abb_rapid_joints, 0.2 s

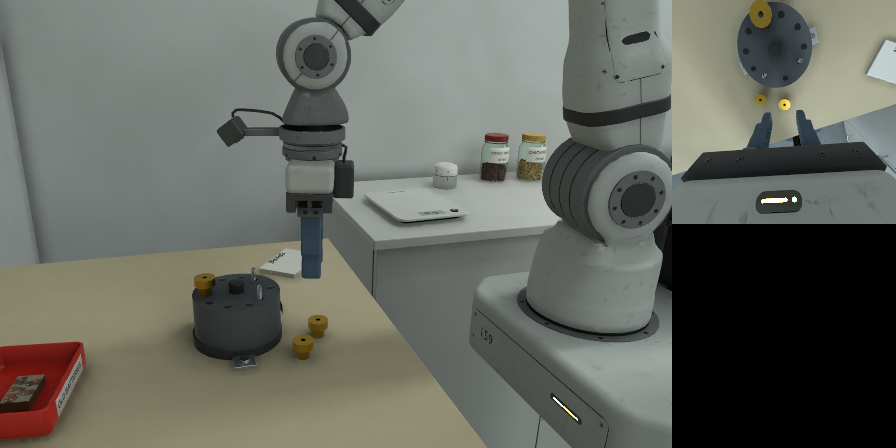R joints 9 5 133 0 42 9, 403 -55 98, 0 0 -100, -31 -95 0, 35. Torso joints 484. Base. Camera 551 519 343, -28 -90 -32, -96 29 1
MoveAbsJ [9.0,4.6,133.3,-0.2,41.9,9.2], vmax, fine, tool0;
g_MoveTo 34.5;
Set_torso [484.3];
Set_base [0.0,0.0,0.0];

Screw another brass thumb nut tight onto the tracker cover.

MoveAbsJ [9.1,7.7,135.6,-0.1,37.0,-17.0], vmax, fine, tool0;
